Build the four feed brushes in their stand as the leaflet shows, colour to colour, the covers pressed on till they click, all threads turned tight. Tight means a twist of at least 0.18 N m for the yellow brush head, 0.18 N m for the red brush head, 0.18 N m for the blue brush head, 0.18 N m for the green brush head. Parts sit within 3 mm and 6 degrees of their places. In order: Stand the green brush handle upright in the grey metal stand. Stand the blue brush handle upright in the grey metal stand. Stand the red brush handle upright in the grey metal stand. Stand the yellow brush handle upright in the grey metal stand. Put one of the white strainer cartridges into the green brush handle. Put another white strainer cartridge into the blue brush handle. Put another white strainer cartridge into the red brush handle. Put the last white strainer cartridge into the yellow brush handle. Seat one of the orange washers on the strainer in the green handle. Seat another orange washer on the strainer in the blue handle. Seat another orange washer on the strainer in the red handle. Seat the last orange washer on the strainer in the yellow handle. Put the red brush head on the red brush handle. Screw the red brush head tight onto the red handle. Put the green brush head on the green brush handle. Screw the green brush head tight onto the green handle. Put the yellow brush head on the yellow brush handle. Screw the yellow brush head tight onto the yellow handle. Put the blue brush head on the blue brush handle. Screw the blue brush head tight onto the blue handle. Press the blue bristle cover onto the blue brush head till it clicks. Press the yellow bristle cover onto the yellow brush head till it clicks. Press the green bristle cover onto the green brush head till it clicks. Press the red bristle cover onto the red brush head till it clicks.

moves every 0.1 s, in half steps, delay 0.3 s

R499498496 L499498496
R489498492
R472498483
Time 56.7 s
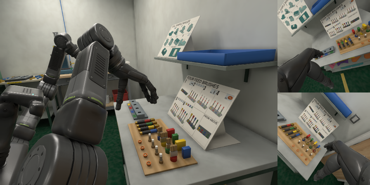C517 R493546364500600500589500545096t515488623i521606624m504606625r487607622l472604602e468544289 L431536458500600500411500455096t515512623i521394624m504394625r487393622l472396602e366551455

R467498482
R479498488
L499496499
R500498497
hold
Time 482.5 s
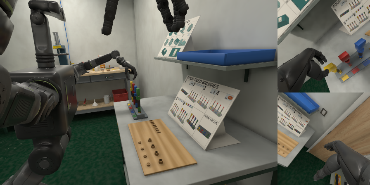C517 R500494316500600500598500520096t515488623i521606624m504606625r487607622l472604602e449510279 L482560549500600500401500489025t515473624i524433625m506433625r490460566l478461559e384534541

hold
L501496499
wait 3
L500514500
L500530500
L500538500
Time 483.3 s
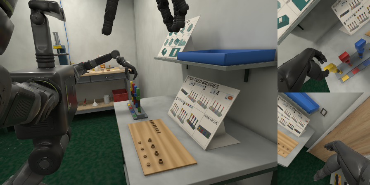C517 R500494316500600500598500520096t515488623i521606624m504606625r487607622l472604602e449510279 L482560548500600500401500489027t515474624i524433625m506432625r490460566l478461560e384534541

L500532500
L500524500
L500516500
L501508499
hold
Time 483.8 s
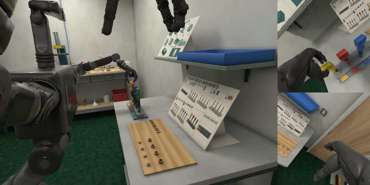C517 R500494316500600500598500520096t515488623i521606624m504606625r487607622l472604602e449510279 L482567549500600500401500489027t515474624i524433625m506432625r490460566l478461560e383535541

hold
Lt500498500i500502500m500502500
Lt500496500i500504500m500504500
Li500504500m500504500
Lt500497500i500505500m500505500
Lt500497500i500505500m500504500
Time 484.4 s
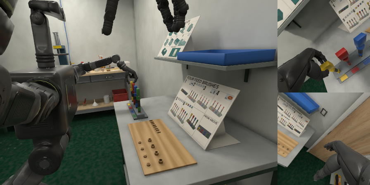C517 R500494316500600500598500520096t515488623i521606624m504606625r487607622l472604602e449510279 L482568548500600500401500489025t515473624i524434625m506433625r490460566l478461560e382535541

Li500505500m500505500
Lt500502500i499500500m500505500
Li500499500m500502500
L500500500t500494499i500503499m500501499r500500499l500500499
Lt501487497i499507498m500502498r500500497l501500497
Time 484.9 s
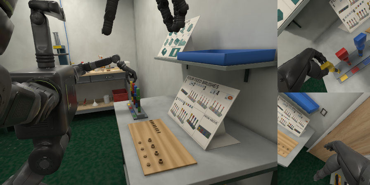C517 R500494316500600500598500520096t515488623i521606624m504606625r487607622l472604602e449510279 L482568548500600500401500489016t515470624i524440626m506440625r490460566l478461560e382535541

Lt501484496i499508498m500505498
L500500500500494500500m500506498r500500497l501500497
L500498500500490500500m500506497r500500497
L500500500500486500500i498508497r500500497l500500498
L503500500500486500500r500500497l500500498
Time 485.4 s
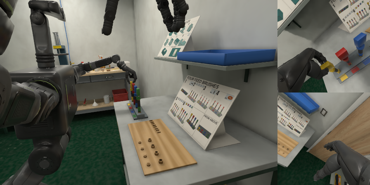C517 R500494316500600500598500520096t515488623i521606624m504606625r487607622l472604602e449510279 L482568549500600500401500489014t515469624i524440626m506440625r490460563l479461557e382535541

hold
Lt501490497i499505498m499504498l500500499
Lt501497499i500502499m500502499r500500501
L500498500t500501500i500499500m501500500l500500501
Lt500501500i500499500m500499500
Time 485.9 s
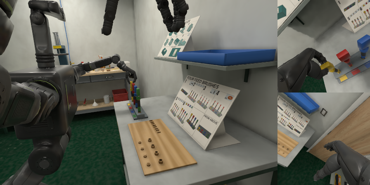C517 R500494316500600500598500520096t515488623i521606624m504606625r487607622l472604602e449510279 L482568549500600500402500480014t514469624i523441625m506440625r490460559l479461554e382535541

Lt500501500i500498500m500498500
Lt500502500i500498500m500497500
Lt500505500i500493500m500494500r500500501l500500501
Lr500500502l500500502
Lt501502500l501501502
Lm500498500r500500502l501501502
Lr500500502l500500502
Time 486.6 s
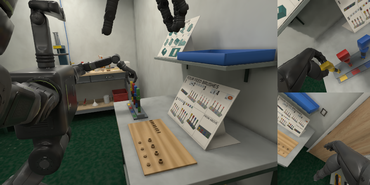C517 R500494316500600500598500520096t515488623i521606624m504606625r487607622l472604602e449510279 L482568549500600500402500480025t514474624i523435625m507434625r491460561l478461555e382535541

Lr500500502
Ll500500501
Lr500500502l500500501
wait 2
L500478500
L499454499t500503500i500496500m500497500
L493438490t500509500i500491500m500491500
L481442479t500514500i500486500m500486500
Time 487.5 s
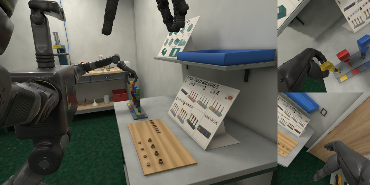C517 R500494316500600500598500520096t515488623i521606624m504606625r487607622l472604602e449510279 L482568549500600500402500480028t515475624i523432625m507431625r491460566l478461559e382535541

L464452459501498501500t500512500i500488500m500488500
L446460444
L434468433
L433472431
L444478443t500501500
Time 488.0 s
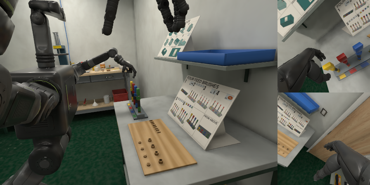C517 R500494316500600500598500520096t515488623i521606624m504606625r487607622l472604602e449510279 L477556543500600500402500479057t515489624i523417625m507417625r491460566l478461559e382535541

L459484457
L479490476
hold
hold
L503500500499500501500
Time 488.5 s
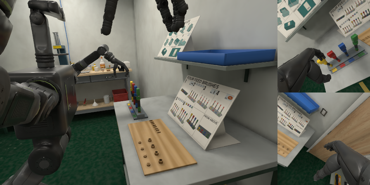C517 R500494316500600500598500520096t515488623i521606624m504606625r487607622l472604602e449510279 L464550530501600501402501479060t515491624i523416625m507416625r491460566l478461559e372537538

hold
hold
hold
hold
hold
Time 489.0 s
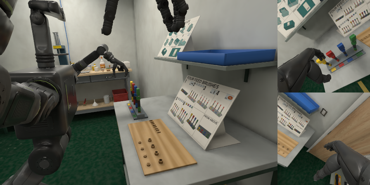C517 R500494316500600500598500520096t515488623i521606624m504606625r487607622l472604602e449510279 L463550529500600500402500479060t515491624i523416625m507416625r491460566l478461559e372537538

hold
hold
hold
hold
hold
